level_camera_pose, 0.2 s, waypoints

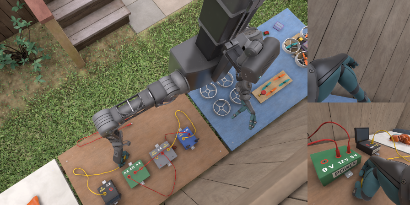R -207 1533 51, 40 89 -19, -45 1 -89, 9, tips 18 29 107, 18 64 108, 6 43 74, -10 40 66. L 502 1338 267, -48 40 -78, -71 34 61, 96, tips 15 12 123, 21 -106 124, 4 -106 125, -13 -107 122. Base. Camera 1530, -2 96 28, 100 2 0
R448883263540589481455501411009t500500500i500500500m500500500r500500500 L626835317452540422429534561096t500500500i500500500m500500500r500500500 B500500500

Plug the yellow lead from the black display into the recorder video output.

R446883264540589481454502411010t499500500i500501501
